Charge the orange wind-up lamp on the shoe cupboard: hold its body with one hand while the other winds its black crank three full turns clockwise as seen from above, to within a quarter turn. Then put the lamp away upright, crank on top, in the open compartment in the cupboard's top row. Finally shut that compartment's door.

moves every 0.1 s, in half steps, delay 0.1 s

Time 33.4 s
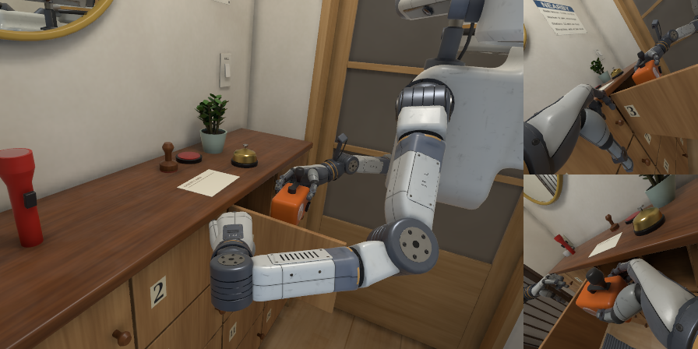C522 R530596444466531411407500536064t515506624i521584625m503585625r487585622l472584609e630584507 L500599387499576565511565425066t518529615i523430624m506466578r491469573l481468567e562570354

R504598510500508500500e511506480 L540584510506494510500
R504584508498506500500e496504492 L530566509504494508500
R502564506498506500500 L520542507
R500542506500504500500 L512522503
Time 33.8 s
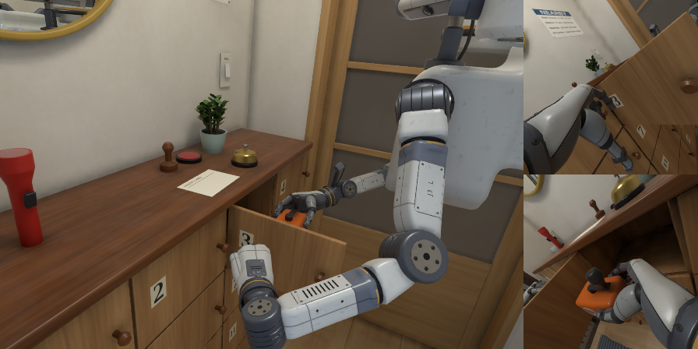C522 R530616446461531413409500541064t515506624i521584625m503585625r487585622l472584609e630585505 L507614389491573567510568427066t518529615i523430624m506466578r491469573l481468567e568576358

R500520504 L504508500500500500500
L500502500
hold
hold
hold
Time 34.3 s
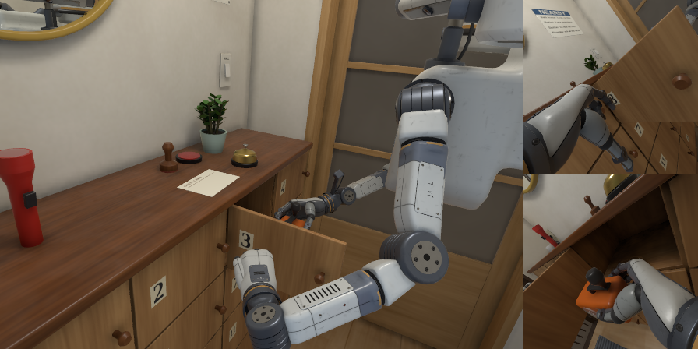C522 R530618446461531413409500541064t515506624i521584625m503585625r487585622l472584609e629585506 L507614389491573567510568427066t518529615i523430624m506466578r491469573l481468567e568576359

hold
R500496498 L500498500
hold
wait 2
R480498509498506500500
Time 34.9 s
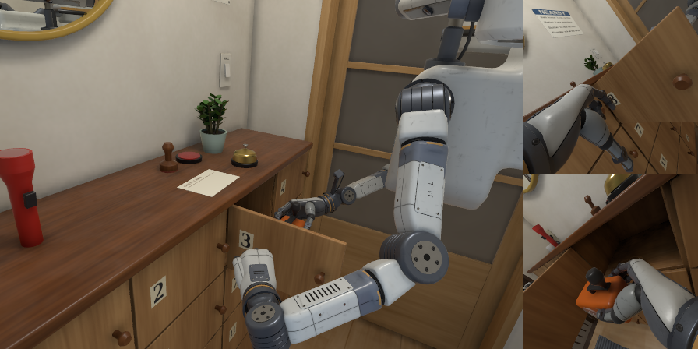C522 R530618446461531413409500541064t515506624i521584625m503585625r487585622l472584609e629585506 L507614389491573567510568427066t518529615i523430624m506466578r491469573l481468567e568576359

R455500516498510500500
R431500525498516500500
R415502530500520500500
R406502534500522500500
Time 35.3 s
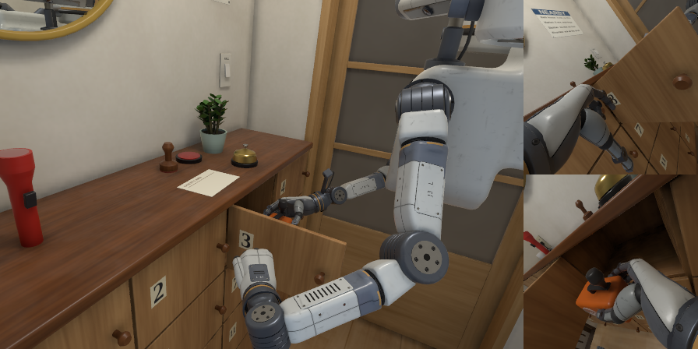C522 R516619451452531418414500551064t515506624i521584625m503585625r487585622l472584609e622588499 L507614389491573567510568427066t518530615i523430624m506466578r491469573l481468567e568576359

R404502534500524500500
R404502534500524500500
R409504530498522500500
R427512525500518500500
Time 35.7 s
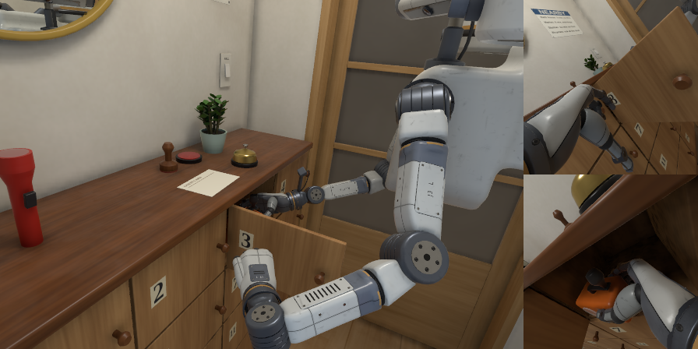C522 R495619458439531427424500564064t515506624i521584625m503585625r487585622l472584609e607589489 L507614389491573567510568427066t518530615i523430624m506466578r491469573l481468567e569576359

R449522516500512500500
R474528507500506500500
R492524504
R500514502
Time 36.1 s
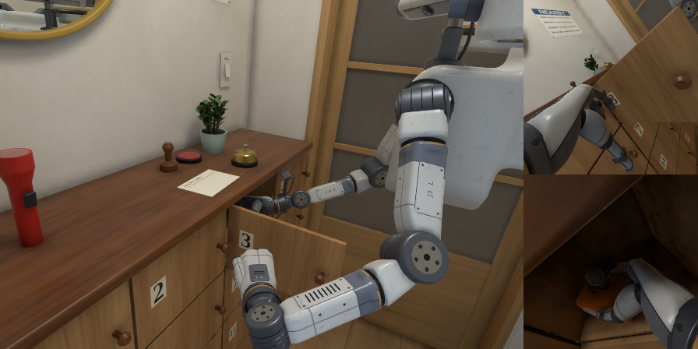C522 R487624460435531431427500568065t515506624i521584625m504585625r487585622l472584609e597586488 L507614389491573567510568427066t518530615i523430624m506466578r491469573l481468567e569576359

Rt501538493l501497500
hold
hold
R502506500t500520499i499489499m501494499r500497500l500498500
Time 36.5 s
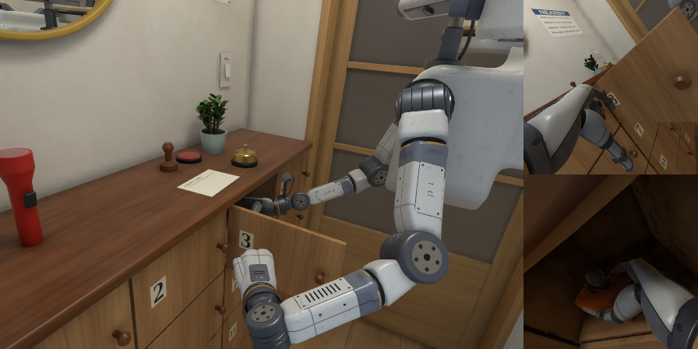C522 R487625460435530431427499569066t515505624i521584625m504585625r487585622l473584609e597586488 L507614389491573568510568427066t518530615i523430624m506466578r491469573l481468567e568576359

Rt500500501i499500500m499500500r499500500l499500500
Rt500498500i500502500m500502500r500502500l500500501
Rt500497500i500504500m500504500r500504500l499506500
Rt500492500i500511500m500511500r500511500l500510498
Rt500483498i500518499m500520500r500517500l500515494
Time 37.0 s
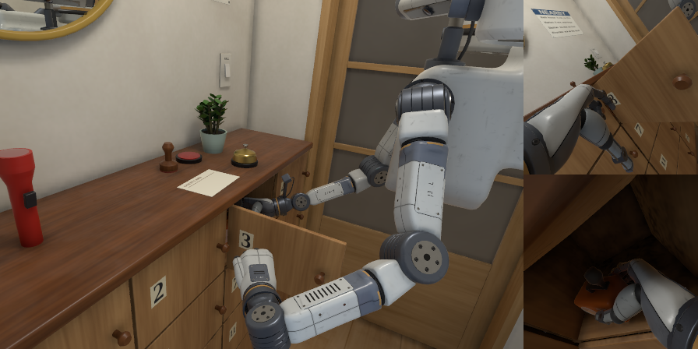C522 R488625461435531431427500569083t515496624i521594626m504594626r487594622l472593608e597586488 L507614389491573567510568427066t518530615i523430624m506466578r491469573l481468567e568576359

Rt500487498i500513499l500512494
Rt500494498m500508499r500508499l499509495
Rt499500500i500503499r500504500l500503499
Rr500503500
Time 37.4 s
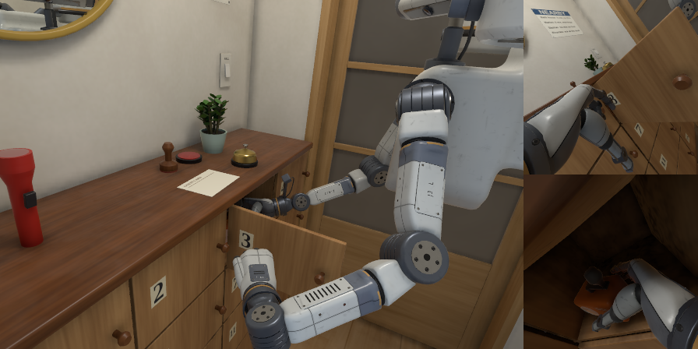C522 R488625461435531431427500568096t515487623i521605624m504606625r487606622l472604602e597586488 L507614389491573567510568427066t518530615i523430624m506466578r491469573l481468567e568576359

Rt500501500
Rl500501500
hold
hold
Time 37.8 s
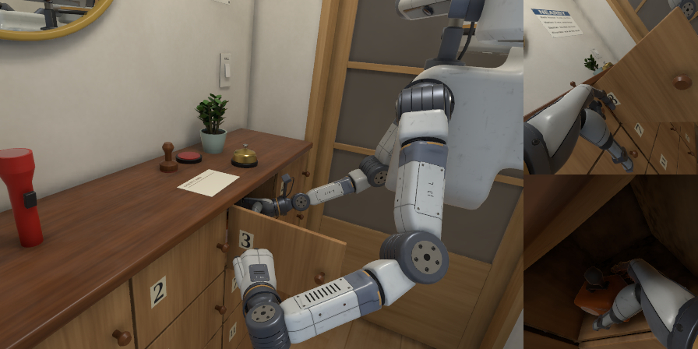C522 R488625460435531431427500568096t515488623i521606624m504606625r487607622l473603603e597586488 L507614389491573567510568427066t518530615i523430624m506466578r491469573l481468567e568576359

hold
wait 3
R508498508
R521492521
R537486532
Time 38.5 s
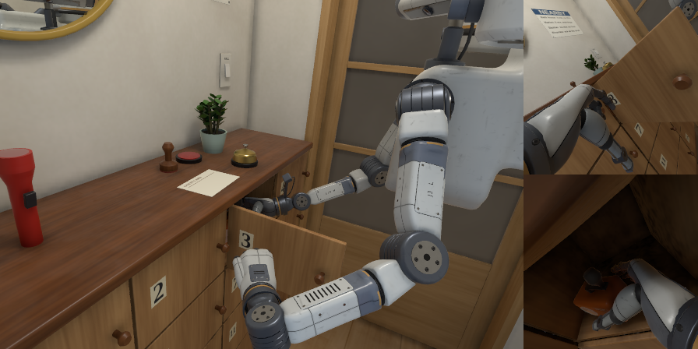C522 R491624463435531431427500569096t515488623i521606624m504606625r487607622l473603603e600587490 L507614389491573567510568427066t518530615i523430624m506466578r491469573l481468567e568576359

R548484538
R563484531502500500500
R579484513
R590484498
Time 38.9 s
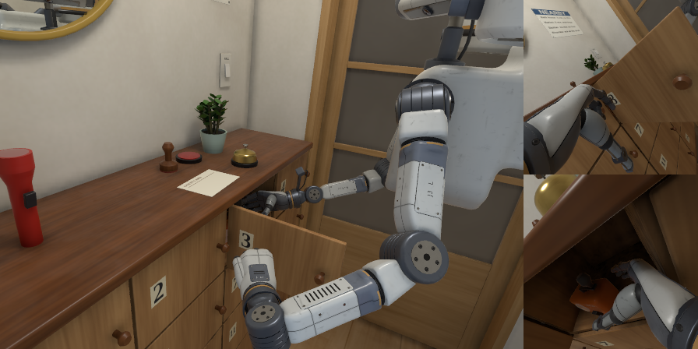C522 R505620466435531430427500568096t515488623i521606624m504606625r487607622l473603603e616589492 L507614389491573568510568428066t518530615i523430624m506466578r491469573l481468567e568576359

R598486500
R598484502
R598482500
R594478512
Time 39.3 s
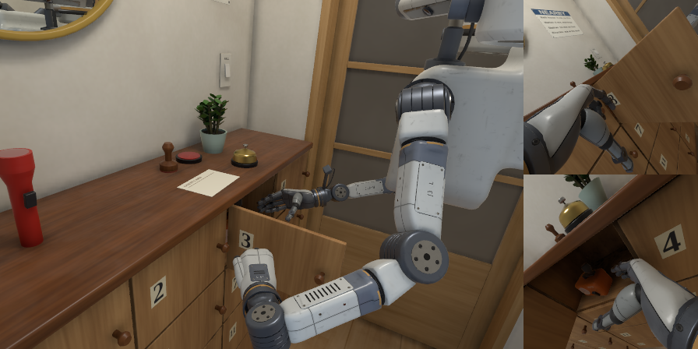C522 R527617468435531431428500569096t515488623i521606624m504606625r487607622l473603603e638587490 L507614389491573568510568428066t518530615i523430624m506466578r491469573l481468567e568576359

R589476526500498502500
R582476540
R576474551
R568476555
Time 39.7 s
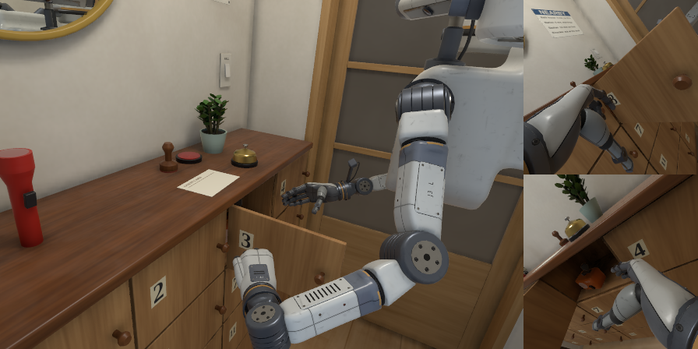C522 R543612476435531431427500569096t515488623i521606624m504606625r487607622l473603603e654576501 L507614389491573568510568428067t518530615i523430624m506466578r491469573l481468567e568576359

R558478551
R546482542
R533488529
R519492517e507474528
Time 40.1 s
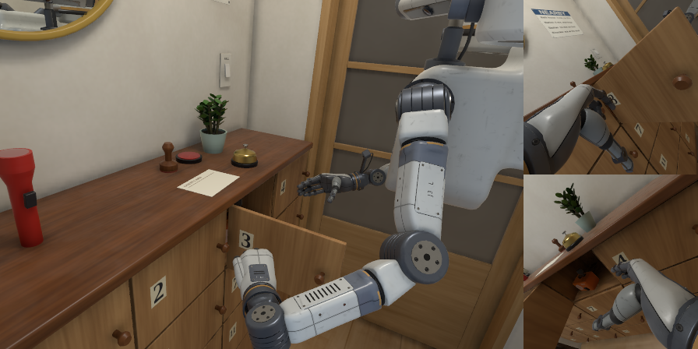C522 R553608485435531431427501569096t515488623i521606624m504606625r487607622l473603603e661565513 L507614389491573568510568427067t518530615i523430624m506466578r491469573l481468567e568576359

hold
hold
R500500500
hold
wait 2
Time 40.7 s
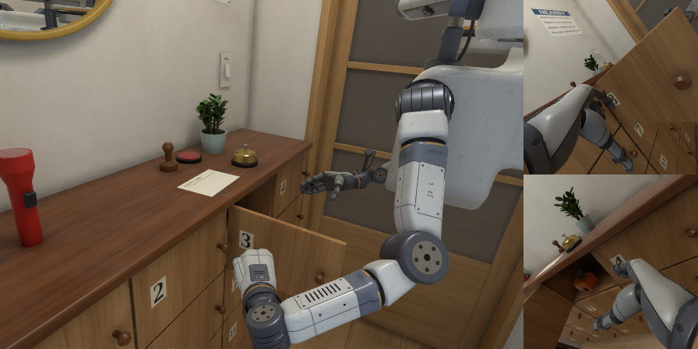C522 R554608486435531431427500569096t515488623i521606624m504606625r487607622l473603603e661564514 L507614389491573567510568427067t518530615i523430624m506466578r491469573l481468567e569576359

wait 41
L509498518
L520496539500498500500
L528496551
L530496557
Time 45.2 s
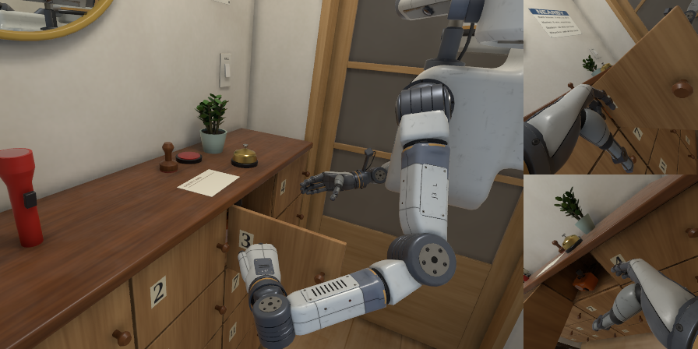C522 R554608486435531431427500569096t515488623i521606624m504606625r487607622l473603603e661564514 L511613396491573567511568427067t518530615i523430624m506466578r491469573l481468567e575578361

L533498565502496500500
L533498569502492500500
L529500579504488502500e557512534
L516500583506486502500
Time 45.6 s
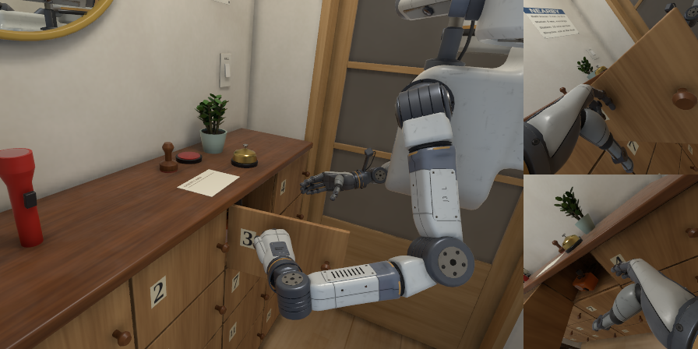C522 R554608486435531431427500569096t515488623i521606624m504606625r487607622l473603603e661564514 L517613411487572568514569429067t518530615i522431624m506466578r491469573l481468567e587581367

L506502586508486502500
L494500584508486502500e519508527
L483500573508488502500e502502504
L477502563508488502500e492506508
